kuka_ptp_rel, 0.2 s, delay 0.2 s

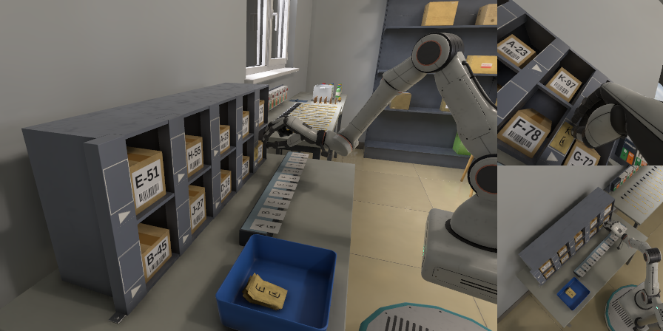R joints 23 31 115 -15 -80 42, 779 -113 142, 83 16 -53, 52 11 85, 4, tips 22 54 177, 34 79 178, 9 79 178, -14 57 94, -30 55 85. Torso joints 378. Base. Camera 249 925 485, 48 -80 -36, -85 -52 1

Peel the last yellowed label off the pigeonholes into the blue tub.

PTP_REL {A1 0.05, A2 0.33, A3 -0.24, A4 -0.01, A5 -0.66, A6 0.46}
GRIP(4.7)
